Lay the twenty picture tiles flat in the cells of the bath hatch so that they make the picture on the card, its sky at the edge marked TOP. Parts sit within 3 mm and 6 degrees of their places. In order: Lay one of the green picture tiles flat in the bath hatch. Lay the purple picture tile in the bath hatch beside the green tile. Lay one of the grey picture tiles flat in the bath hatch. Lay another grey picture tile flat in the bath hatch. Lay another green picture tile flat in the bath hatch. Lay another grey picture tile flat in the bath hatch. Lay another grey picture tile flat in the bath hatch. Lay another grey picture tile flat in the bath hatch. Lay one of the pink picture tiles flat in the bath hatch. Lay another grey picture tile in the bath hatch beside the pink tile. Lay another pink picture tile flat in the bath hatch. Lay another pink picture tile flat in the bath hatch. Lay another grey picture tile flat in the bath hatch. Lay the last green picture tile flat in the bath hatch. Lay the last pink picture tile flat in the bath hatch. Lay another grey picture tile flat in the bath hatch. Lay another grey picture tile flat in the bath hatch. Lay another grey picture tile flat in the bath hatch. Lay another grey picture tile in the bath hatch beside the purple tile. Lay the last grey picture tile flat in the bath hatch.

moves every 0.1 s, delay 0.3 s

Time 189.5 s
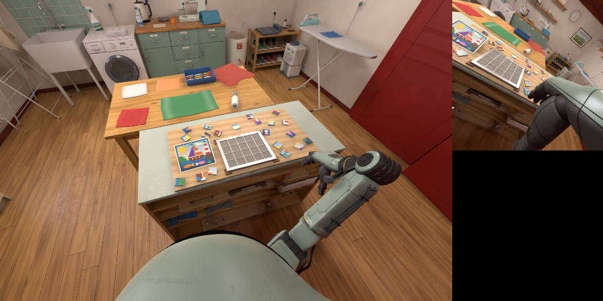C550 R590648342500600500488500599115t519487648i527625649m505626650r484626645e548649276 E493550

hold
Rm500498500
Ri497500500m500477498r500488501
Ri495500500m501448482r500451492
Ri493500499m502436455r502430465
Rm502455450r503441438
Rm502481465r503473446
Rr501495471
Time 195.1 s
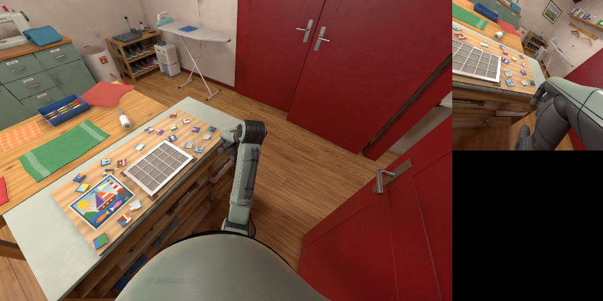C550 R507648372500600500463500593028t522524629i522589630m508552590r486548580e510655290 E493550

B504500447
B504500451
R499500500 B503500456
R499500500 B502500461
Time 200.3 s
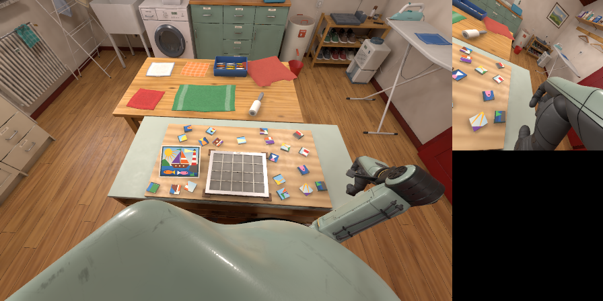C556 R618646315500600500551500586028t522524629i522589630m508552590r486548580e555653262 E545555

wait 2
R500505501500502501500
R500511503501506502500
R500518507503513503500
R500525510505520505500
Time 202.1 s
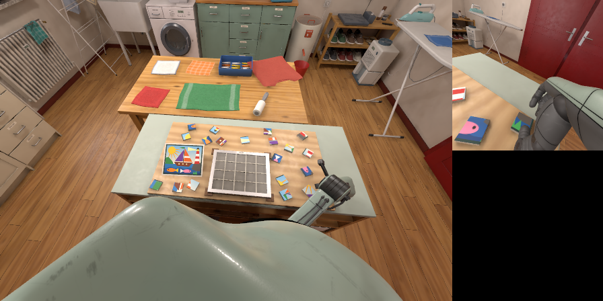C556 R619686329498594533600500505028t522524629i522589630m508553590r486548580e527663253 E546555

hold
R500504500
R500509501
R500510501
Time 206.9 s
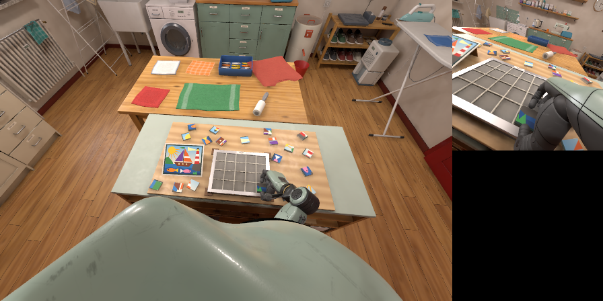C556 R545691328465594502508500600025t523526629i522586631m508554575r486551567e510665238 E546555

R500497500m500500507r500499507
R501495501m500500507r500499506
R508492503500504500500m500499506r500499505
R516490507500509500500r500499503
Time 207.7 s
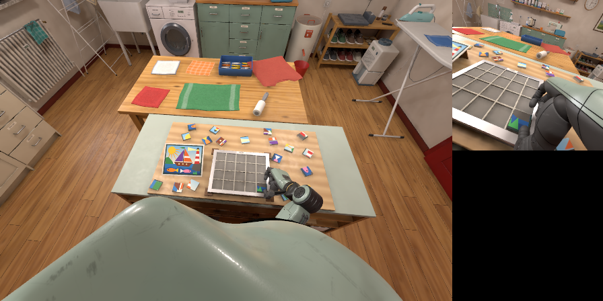C556 R550688331466594506518500598028t522523629i522589631m508552589r487549579e511665239 E546555

R546500517500526499500
R545500517500527499500
R545500517500527499500
R545500517500527498500
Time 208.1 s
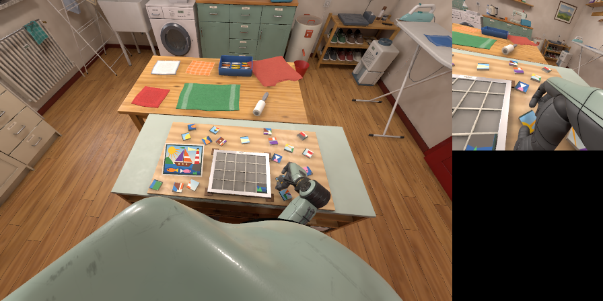C556 R570686339470594518553501585028t522523629i522589631m508552589r487548580e516665244 E546555

R544502516500527498500
R541504515500526499500
R534506513500521499500
R524508510500515498500
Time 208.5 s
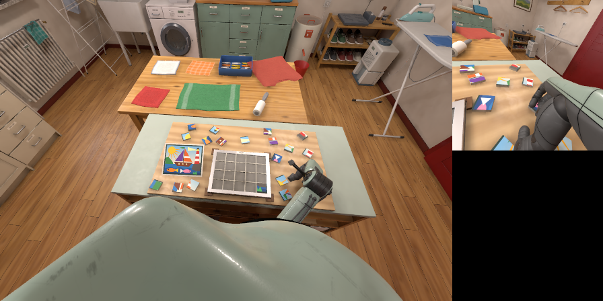C556 R590686346480594528582501557028t522523629i522589631m508552589r487548580e523664251 E546555

R513508505500509498500
R504506501
hold
R500501500500500500500
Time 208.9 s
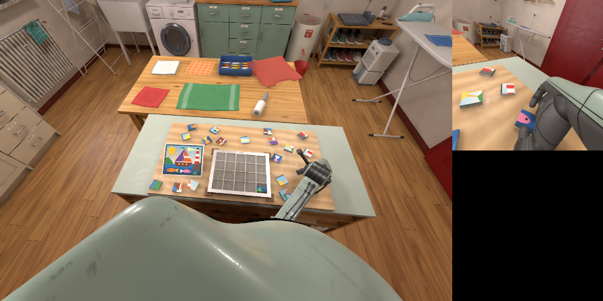C556 R604689351489594532595500532028t522523629i522589631m508552589r487548580e528662258 E546555

hold
hold
R500505500
R500509499
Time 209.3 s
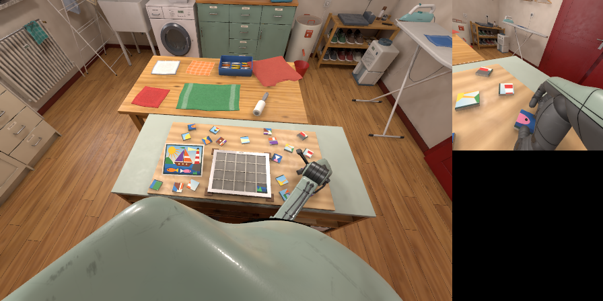C556 R604690352490594532595500531028t522523629i522589631m508552589r487548580e528662258 E546555

R500510499
R500508500t500501500i500498500
R500505500t500504500i501494500
R499503500t500507500
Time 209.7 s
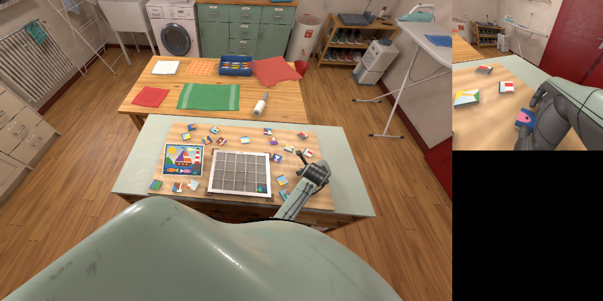C556 R604692351490594532595500531028t522523629i522589631m508552589r487548580e528662258 E546555

Rt500505500i501495500
Rt500501499i500498499
R500501500t501504498i501494498m500500498r500500498
Rt501508497i502490496m500500496r500500496
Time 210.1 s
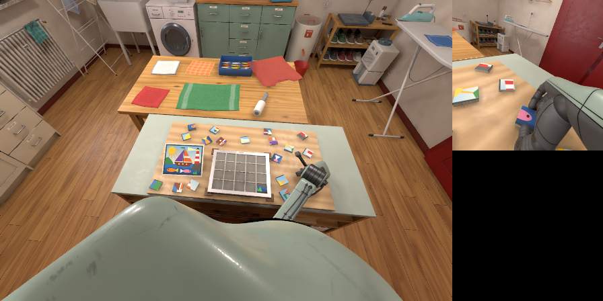C556 R604694351490594532595500531023t522526630i523585631m508552589r487548580e527663257 E546555

Rt501510497i502490496
Ri501489496m500500496r500500496
R500499500t500510497m500500496r500500497
R500496500m500500496r500500497
R500491500m500500496r500501497
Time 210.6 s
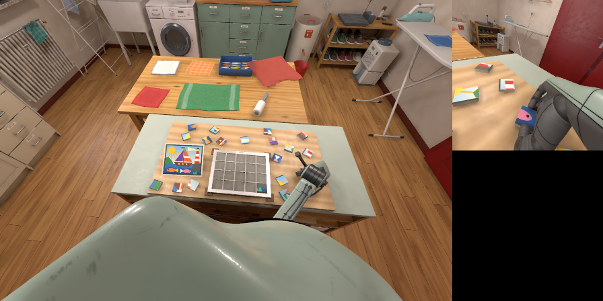C556 R604694351490594532595500531023t523526629i523585631m508552586r487548576e527663257 E546555

R497485499500498500500
R491481498500496500500m500500496r500501497
R479482495500490500500
R467485492500484500500m500501497r500501497
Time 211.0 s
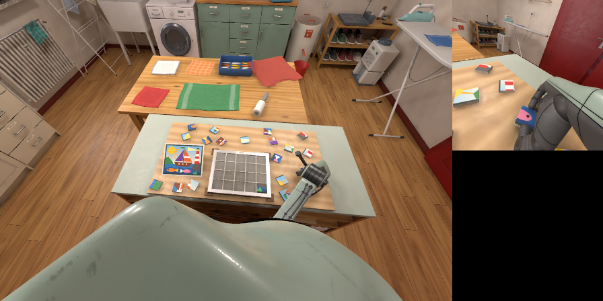C556 R604693351490594532595500531024t523526629i522585631m508552581r487549572e527663257 E546555

R460491490500480500500
R456496489500478501500
R454499488500477501500m500501499r500501499
R453500487500476501500
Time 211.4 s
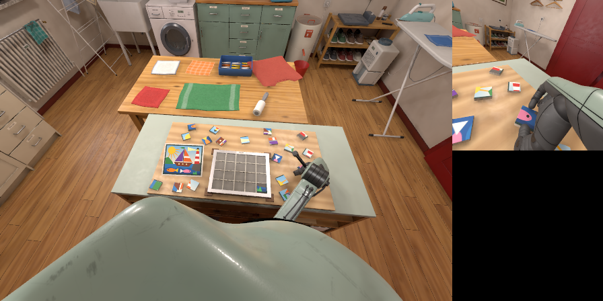C556 R595685349486594530590500544024t522526629i522585631m508553577r487550569e525663254 E546555

R452501487500476501500
R452500487500477501500
R451500486500477501500
R450501485500477501500
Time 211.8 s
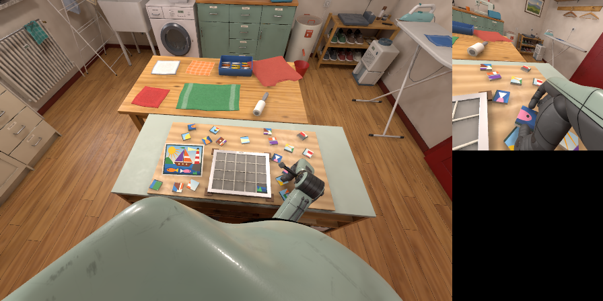C556 R575684344476594523570500572024t522526629i522585631m508554575r486551567e517665246 E546555

R450501484500477501500
R452501484500478501500
R458504486500480501500
R467506488500484501500
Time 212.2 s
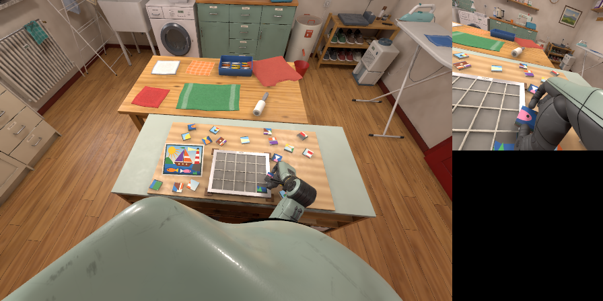C556 R553684337470594514541499591024t522526629i522585631m508554575r486551567e511665239 E546555

R480506492500491502500
R491506496499496502500
hold
hold
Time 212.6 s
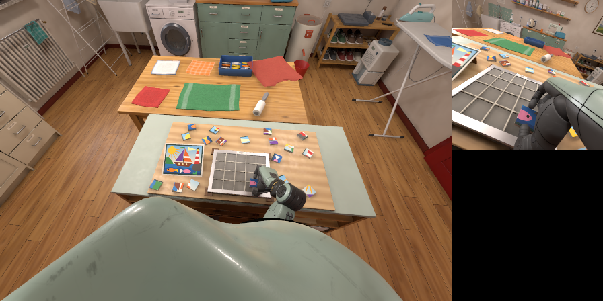C556 R534686331468594505513499599024t522526629i522585631m508554575r486551567e506665233 E546555

hold
hold
R500504501501499500500
R500508501
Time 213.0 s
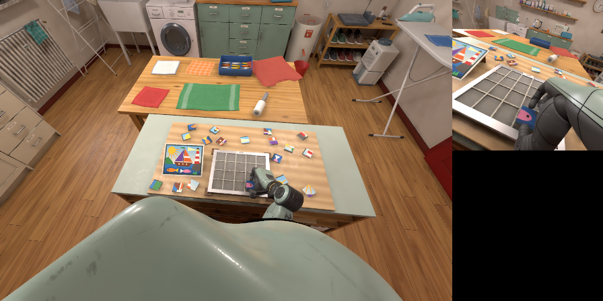C556 R532687329466594503510500600024t522526629i522585631m508554575r486551567e506665232 E546555

R500509500500499501500
R500508500t500508497i502491497
R501505500t500503499i501497499
R500502500t500499500i500501500
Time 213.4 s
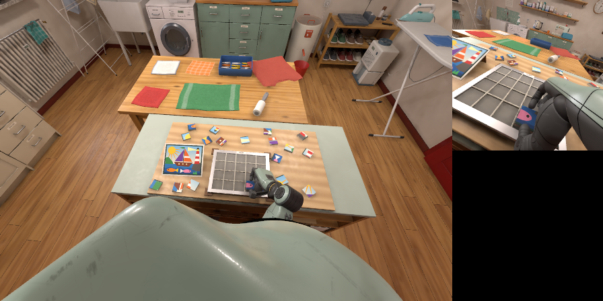C556 R532689330466594504509499600024t522526629i522585631m508554575r486551567e506664231 E546555

hold
Rt500498500i499502500
Rt499497500i499504500m500499504r500499504
Rt500498500m500498508r500499506
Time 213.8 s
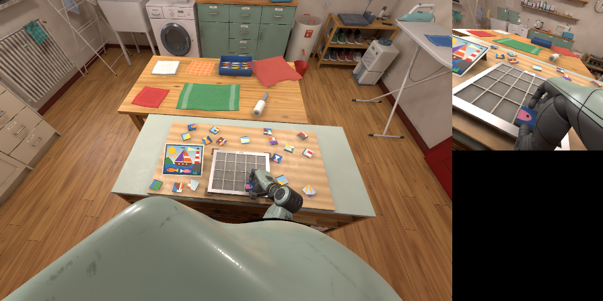C556 R532691330465594503508500600025t523526629i523585631m508554575r486551567e505664231 E546555

Rm500499510r500499506
R500498500t500501499m500499508r500499507
R501495501m500500506r500499506
R506492506500502500500r500499505
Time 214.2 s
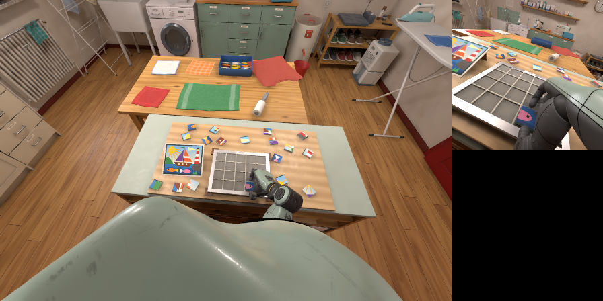C556 R532691330465594503508500600029t522523629i522589631m508553579r487550571e505664231 E546555

R513490513500504500500
R523490523500507500500
R532492532500510500500m500500501
R536495536500511500500
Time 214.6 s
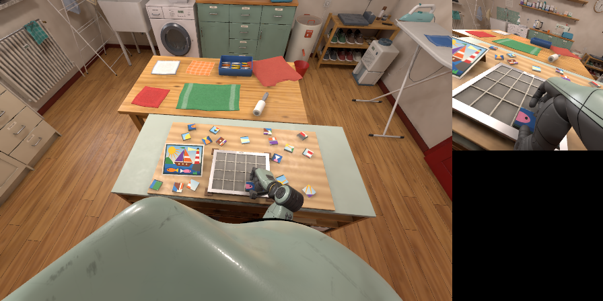C556 R533689331465594504509500600028t522524629i522589631m508552588r487549578e507665233 E546555

R538498537500511499500
R538499536500511499500
R537500536500512499500
R537500536501512499500
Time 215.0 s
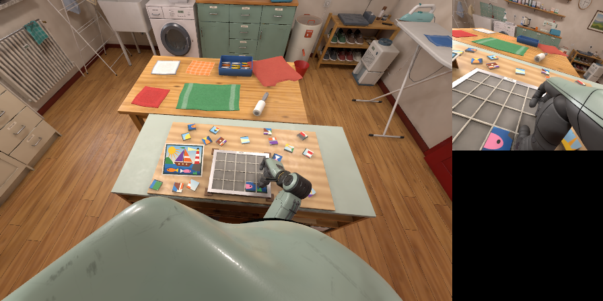C556 R546686344465593508523500597028t522524628i522589631m508552589r487549579e515665244 E546555

R537500536501512499500
R537500535500512499500
R537500535500512499500
R537500536501512499500
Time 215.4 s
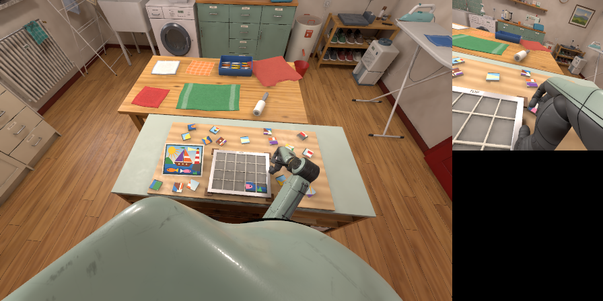C556 R563686360467594513539501592028t522524628i522589631m508552590r487549579e525663258 E546555

R536500536501512498500
R536500535500512498500
R536500535500512499500
R536500535501512499500
